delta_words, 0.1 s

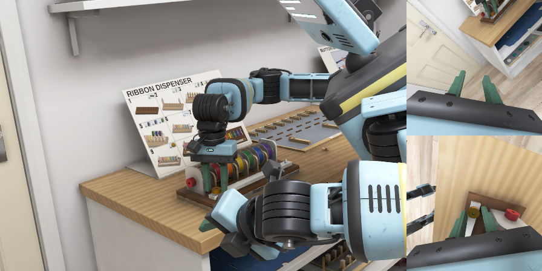R -7 468 1143, -1 100 0, -94 -1 34, 33. L -8 377 713, -46 50 73, 71 71 -4, 40. Base. Camera 523, -2 28 96, 100 8 0

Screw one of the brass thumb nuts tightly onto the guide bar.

R ccw 29 L right 0
